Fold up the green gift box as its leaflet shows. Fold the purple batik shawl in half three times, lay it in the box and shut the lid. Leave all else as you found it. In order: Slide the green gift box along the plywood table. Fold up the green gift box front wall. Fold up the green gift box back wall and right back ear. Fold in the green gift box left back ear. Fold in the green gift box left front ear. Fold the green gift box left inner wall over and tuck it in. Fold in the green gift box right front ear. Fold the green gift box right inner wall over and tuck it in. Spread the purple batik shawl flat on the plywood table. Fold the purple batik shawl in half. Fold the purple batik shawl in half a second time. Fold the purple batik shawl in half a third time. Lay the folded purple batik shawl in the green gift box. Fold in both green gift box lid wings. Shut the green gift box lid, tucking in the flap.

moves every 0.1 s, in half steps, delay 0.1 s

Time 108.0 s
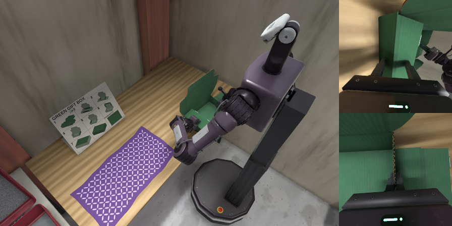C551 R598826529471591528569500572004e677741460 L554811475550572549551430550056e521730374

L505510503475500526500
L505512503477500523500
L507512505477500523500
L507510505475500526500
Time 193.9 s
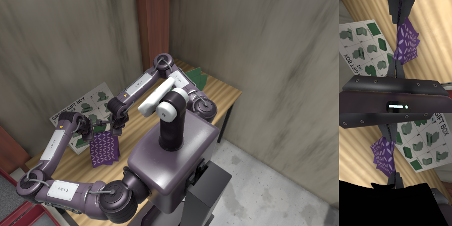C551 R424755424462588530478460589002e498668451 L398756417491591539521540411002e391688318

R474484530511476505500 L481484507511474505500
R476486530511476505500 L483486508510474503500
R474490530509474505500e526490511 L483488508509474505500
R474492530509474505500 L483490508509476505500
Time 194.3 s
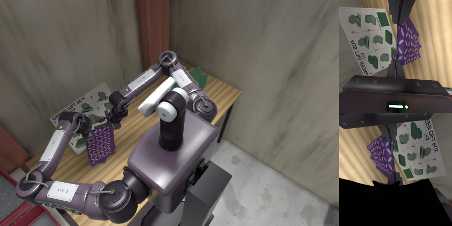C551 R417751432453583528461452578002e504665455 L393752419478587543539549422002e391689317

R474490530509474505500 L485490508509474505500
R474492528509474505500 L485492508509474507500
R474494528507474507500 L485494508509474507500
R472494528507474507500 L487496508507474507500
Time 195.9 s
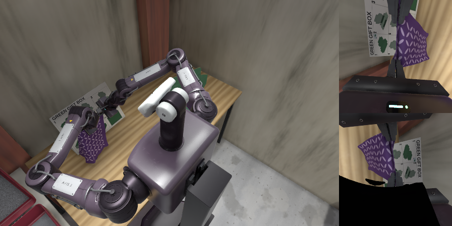C551 R403748445436575514439439550002e513665458 L386749424452578540560562449002e394690326

hold
hold
hold
hold
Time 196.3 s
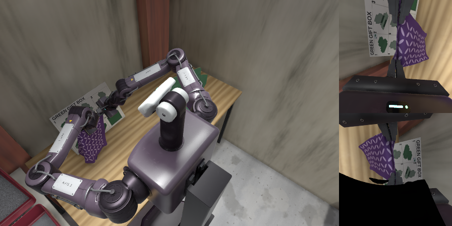C551 R403748445436575514439439550002e513665458 L386749424452578540560562449002e394690326

hold
hold
hold
hold
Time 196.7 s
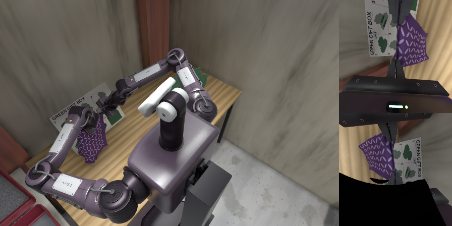C551 R403748445436575514439439550002e513665458 L386749424452578540560562449002e394690326

hold
hold
hold
hold
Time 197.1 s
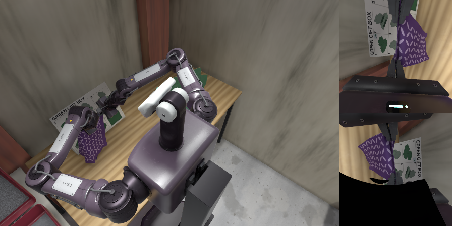C551 R403748445436575514439439550002e513665458 L386749424452578540560562449002e394690326

hold
hold
hold
hold
hold
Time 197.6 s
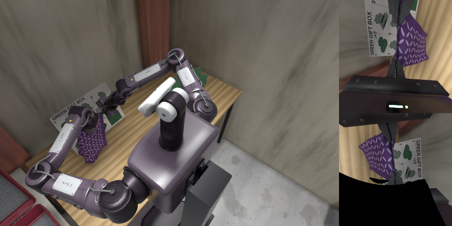C551 R403748445436575514439439550002e513665458 L386749424452578540560562449002e394690326

hold
hold
hold
hold
R513510492 L509508493e498496498
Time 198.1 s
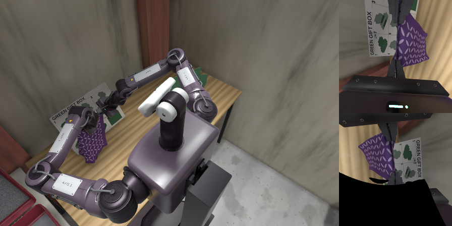C551 R403748445436575514439439550002e513665458 L386749424452578540560562449002e394690326

R522518483500502502500 L516518486502498500500
R529528476503502504500 L527526478
R534534471505500503500 L534534471502500502500
R538538468503500504500 L536538469503500504500
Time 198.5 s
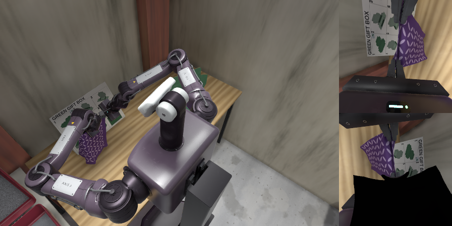C551 R406752442435574515440438550002e515667459 L389752422452578540560562450002e394691325

R536538469 L534538469
R534540469502500502500e506514501 L534540469500500502500
R534540471e502516502 L534538469502500502500
R534540471e502518502 L534540469
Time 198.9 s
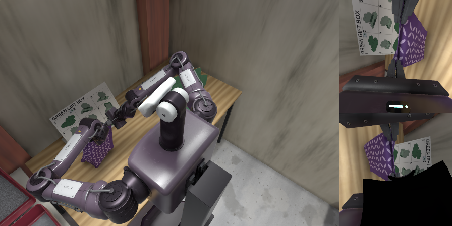C551 R414760436433573516442436549002e517671460 L397761415451577541559564451002e394696322

R534540471502500502500e504522501 L534540471
R534540471e514540502 L534540471500500502500
R534540471e516544502 L534540471
R534540471e514540500 L534542471
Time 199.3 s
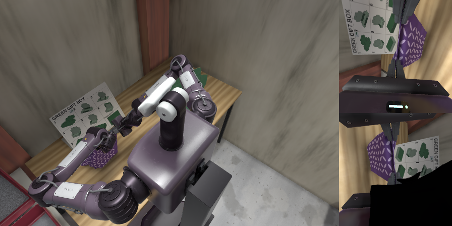C551 R422770429433572517442435549002e520680461 L405771408450576542558565451002e395702319

R532540471500500502500e516540500 L532542471
R532542471e518546498 L532542471502500502500
R532542471e520546497 L532540471
R532540471502500502500e518544496 L534540471
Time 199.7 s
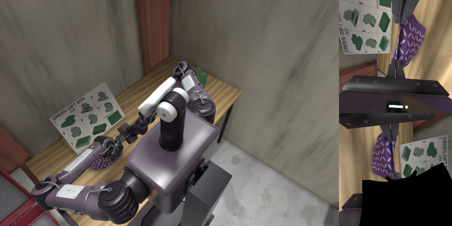C551 R429778423432572517442434549002e523687461 L412778403449575542558566452002e396704318

R534540471e519546493 L534542471
R534542471e517544492 L532542471502500502500
R532542471500500502500e514546488 L534540471
R532542471503500504500e520550485 L533540473
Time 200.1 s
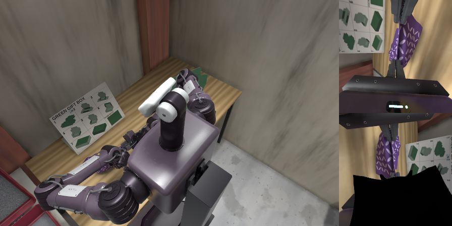C551 R437788416432571517443434548002e527699458 L420789396449574543557567453002e397706319

R532542471e524554483 L532542471502500502500
R532542471503500504500e518550481 L532542471
R533540473503500504500e513548478 L533542473502500502500
R532542471503500504500e517550475 L533542473
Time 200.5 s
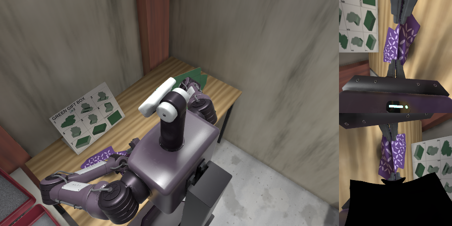C551 R444797411431570518444432547002e532711454 L427798390448573544557568454002e399707325

R532542471e520550471 L534542471503500504500
R532542469502500502500e512544472 L534542471
R532540471e510540472 L532540471
R532540471502500502500e516540471 L534540469
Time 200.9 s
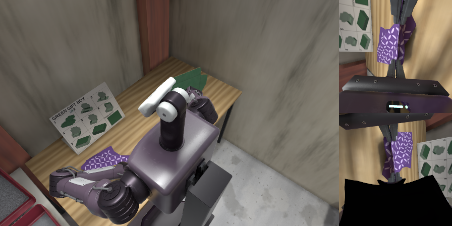C551 R450805405430568519445431546002e534718449 L433806385446571545555570455002e403710330

R534540471 L534540471500500502500
R534540469500500502500 L534540471
R534538469e520534469 L534538469
R536538469e524532466 L536536469
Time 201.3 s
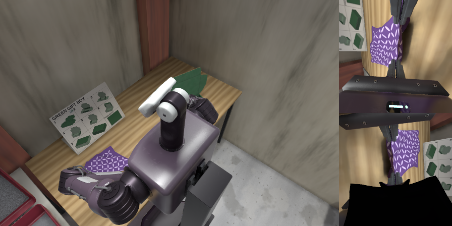C551 R457814399429568520446430546002e537727443 L441814379446571545555570455002e409716334

R536536469e510528470 L534536471
R527528474 L529530476
R520520483 L522520481
R511510490 L511510488
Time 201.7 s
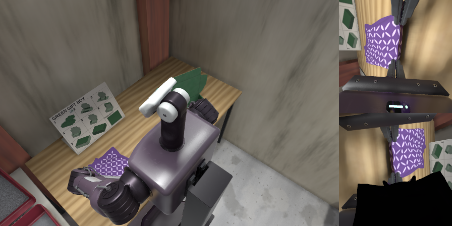C551 R465821393429567520446430546002e540733437 L448822373446571545555570455002e415721336

hold
hold
R500502498 L500502500
L500502500502500500528
L502500498
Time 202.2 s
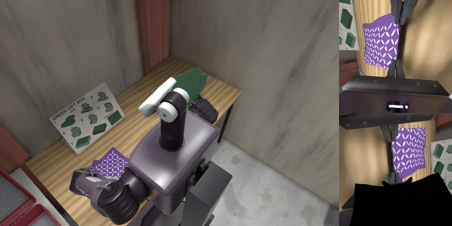C551 R466822392429567520446430546002e540734436 L449823372446571545555570454002e416722336

hold
L502498498
L502496498
L502496498500502502500
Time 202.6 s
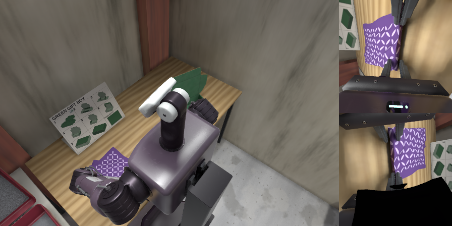C551 R466822392429567520446430546002e540734436 L449822372446571545555570455029e416722337

L502498498
L505498491498500498500
L506496483495500495500
L503490475493500491500
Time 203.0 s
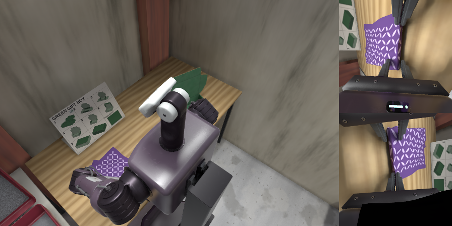C551 R466822392429567520446430546002e540734436 L450821371447572545555570454030e414722335

L500484470488500488500
R500492500 L496482468488500484500
R497478505 L488480471489500481500
R493462509 L478478475491500481500
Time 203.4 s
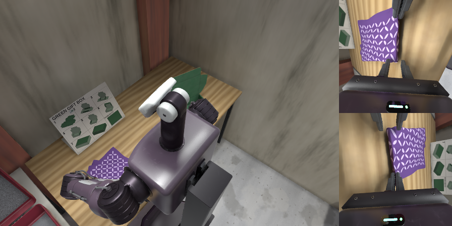C551 R466822392429567520446430546002e540733436 L449818365454579539561561449030e408718330

R491448511 L471476480492500483500
R490440514 L468474484492502483500
R488440514e504470528 L464474487493502481500
R488440514e502470528 L460474489493500481500e462432457
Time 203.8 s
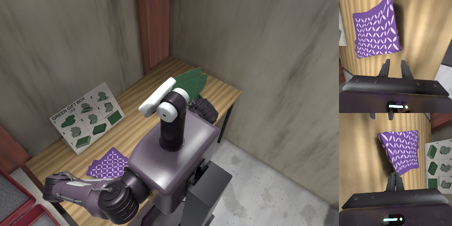C551 R464811395429568520446430546002e542728441 L443812361466588534568548445030e398706324

R488440514 L458474492494500483500e464446430
R486440516 L461476493496502482500e473454425
R486440516 L461474497498502482500e479458420
R488440516 L460474502498502482500e486466417
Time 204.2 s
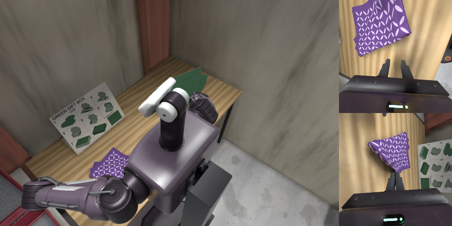C551 R460797398429568520446430546002e544721447 L434806359479593530574535442030e391693311

R486440518 L462472503500502482500e494474416
R487442520 L461472507503502481500e501478421
R487442520500502502500 L461472511507502481500e506482425
R485442520498504502500 L461472513510502483500e510490428
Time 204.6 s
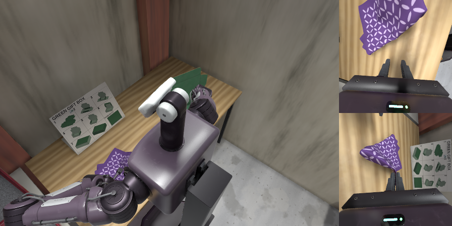C551 R457782403429568520446430546002e548712452 L424799361495595532577524441030e390685289

R485444522494506503500 L464474515512502484500e514498438
R485444524495506505500 L466476517514500486500e514500443
R485442524495508507500 L468476517516500488500e513496452
R483442525493510507500 L470478516516500488500e511496466
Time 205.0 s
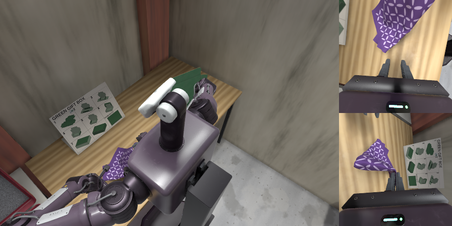C551 R454770408428567521449430550002e551706455 L417793364505592539579520442030e392685279

R483444527491510505500 L472480516517498490500
R483444527491510507500 L476480513519498489500
R485444526491510507500 L479482511519498489500
R483444525491510507500 L485484508517498490500
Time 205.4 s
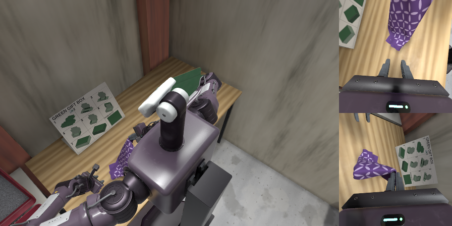C551 R449757414427564522457431558002e557698456 L410788367513585551581521446030e395684271

R483446527491510507500 L491484507517496492500
R485446524491508507500 L495486505519496491500
R485444524493508507500 L498488502519496491500
R485446524493506507500 L500488500519494491500
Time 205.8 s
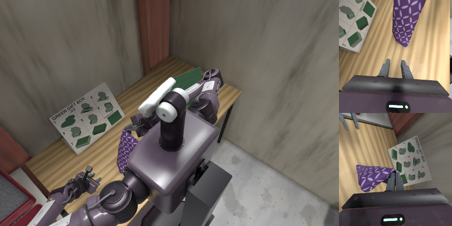C551 R445742420424561523466433566002e558692457 L407784369518575564585522451030e398685265

R483446525493506505500 L500488500519494491500
R483444525495504505500 L500490500517494492500
R483442523497502506500e485474506 L498490500517492494500
R483444523497502506500 L498492500517492494500
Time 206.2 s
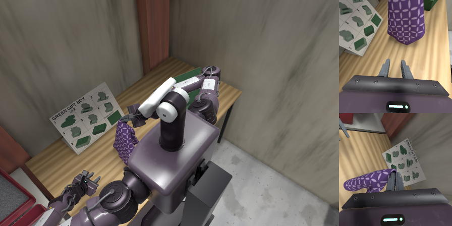C551 R441730426422558523472435570002e555687459 L407782369519564574588522458030e400686261

R483444523495502505500 L500492500517492494500
R483444523495502505500 L500492502519492493500
R483442521497502506500 L500492502519492493500
R483442521497502506500 L500494500517490494500
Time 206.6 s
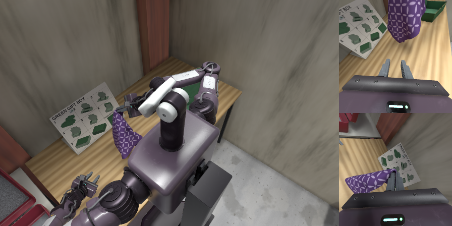C551 R437718431420556522475436573002e553684460 L407780370517554582591523466030e401687260

R483442521497500506500 L498494500518490496500
R484450518497500505500 L500496500514492498500
R490464514497500505500 L502498500510492499500
R495480507
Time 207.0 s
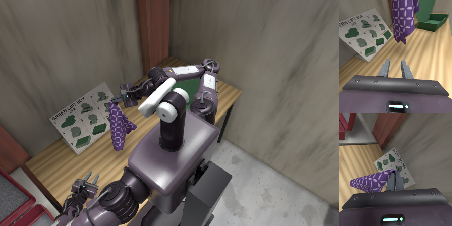C551 R433706435418554521478437574002e551681461 L406778370513543589594524475030e402689260

R500492502 L502500500504498499500
hold
hold
hold
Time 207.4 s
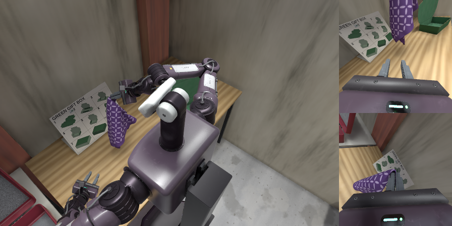C551 R432703436418553521479437575002e551680461 L406778370511540591595524478030e402690260

hold
hold
R504502499 L502502502
hold
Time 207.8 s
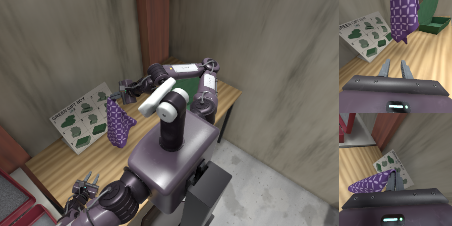C551 R432703436418553521479437575002e551680461 L406778370511540591595524478030e402690260

hold
hold
hold
hold
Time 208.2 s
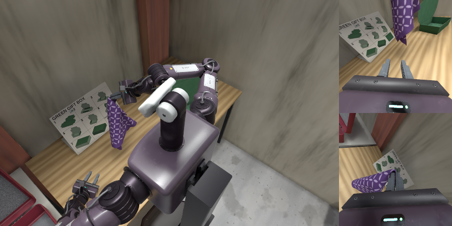C551 R432703436418553521479437575002e551680461 L406778370511540591595524478030e402690260

hold
hold
hold
hold
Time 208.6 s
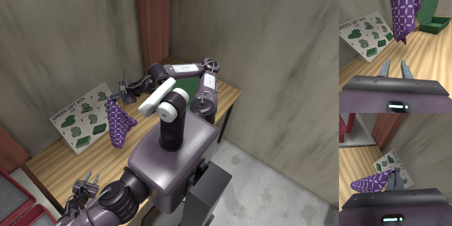C551 R432703436418553521479437575002e551680461 L406778370511540591595524478030e402690260

hold
hold
hold
hold
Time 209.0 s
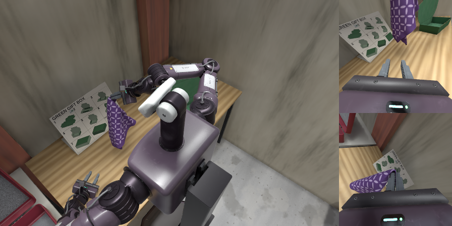C551 R432703436418553521479437575002e551680461 L406778370511540591595524478030e402690260

hold
hold
hold
hold
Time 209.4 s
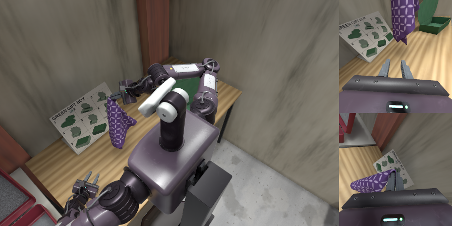C551 R432703436418553521479437575002e551680461 L406778370511540591595524478030e402690260

hold
hold
hold
hold
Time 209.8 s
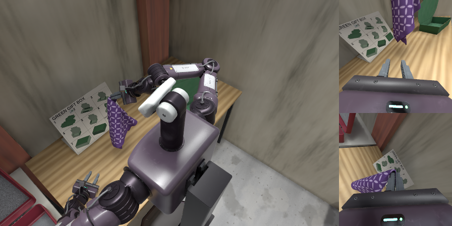C551 R432703436418553521479437575002e551680461 L406778370511540591595524478030e402690260

hold
hold
hold
hold
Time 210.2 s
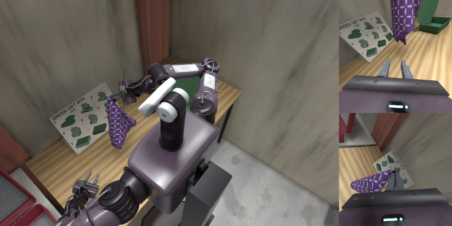C551 R432703436418553521479437575002e551680461 L406778370511540591595524478030e402690260

hold
hold
hold
hold
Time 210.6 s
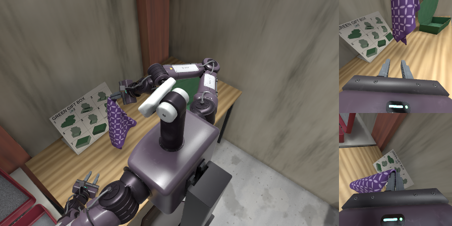C551 R432703436418553521479437575002e551680461 L406778370511540591595524478030e402690260

hold
hold
hold
hold
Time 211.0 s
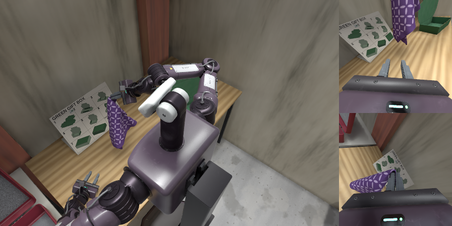C551 R432703436418553521479437575002e551680461 L406778370511540591595524478030e402690260

hold
hold
hold
hold
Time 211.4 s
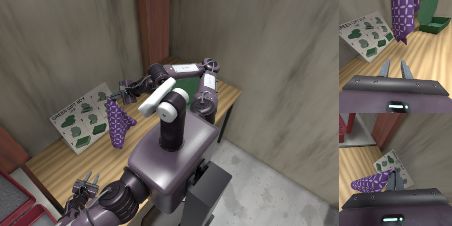C551 R432703436418553521479437575002e551680461 L406778370511540591595524478030e402690260

hold
hold
hold
hold
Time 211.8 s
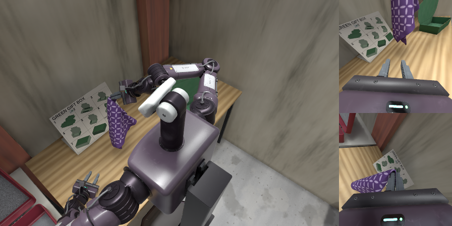C551 R432703436418553521479437575002e551680461 L406778370511540591595524478030e402690260

hold
hold
hold
hold
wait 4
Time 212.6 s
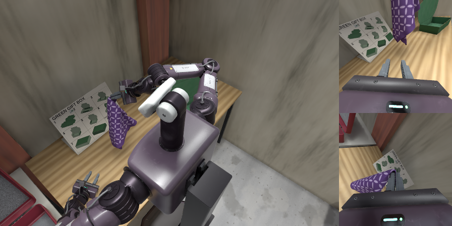C551 R432703436418553521479437575002e551680461 L406778370511540591595524478030e402690260

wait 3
L506506511502498498510
L512510527505494495500
L518516542509488495500
L521520552513484492500
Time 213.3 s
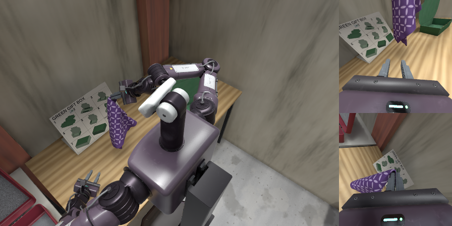C551 R432703436418553521479437575002e551680461 L407779373510538592596522481030e401692263

L522522556513484492500
L522522556513484492500
L522522554513482492500
L522522554513482492500
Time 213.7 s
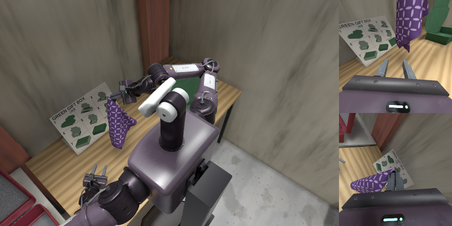C551 R432703436418553521479437575002e551680461 L412784387499527596598517496040e400709276

L522522554513484492500
L522522554513484490500
L522522554513482490500
L522522554513482492500
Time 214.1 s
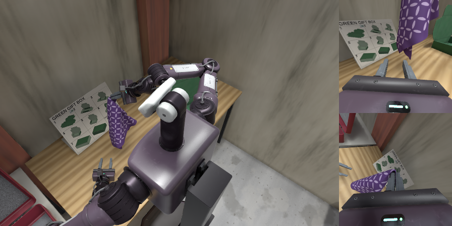C551 R432703436418553521479437575002e551680461 L416788398490519598599511508040e404719284

L522522554513484492500e542558557
L521522552511484492500
L518518542509486495500
L512512529507490495500
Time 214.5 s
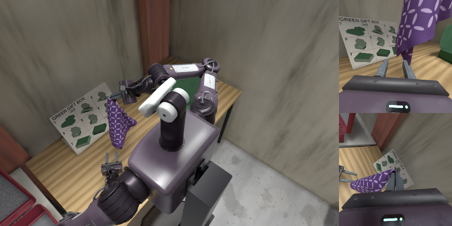C551 R432703436418553521479437575002e551681461 L420793411479510597598503521040e414732296

L506506513
hold
hold
hold
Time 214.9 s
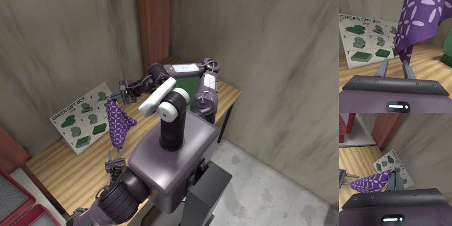C551 R432703436418553521479437575002e551681461 L421794415474508596597500526040e418736300

L499502510502500500500
L495504523
L491504538502500502500
L488504546504500501500
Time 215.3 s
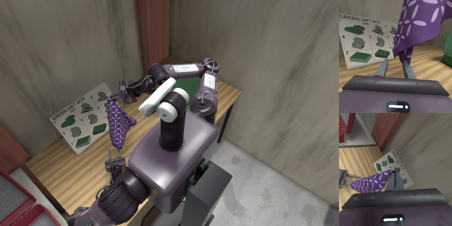C551 R432703436418553521479437575002e551681461 L421795417474507596597499526040e419737302

L489506550504500501500
L488506548504500501500
L491504538
L493504525502500500500
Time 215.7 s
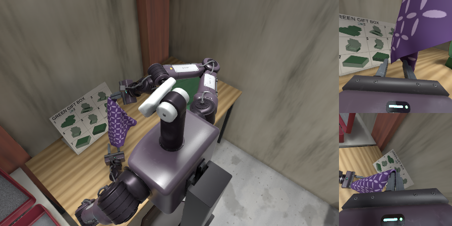C551 R432703437418553521479437575002e551681461 L417796430475503597597500525040e425740313

L496500513
hold
hold
hold
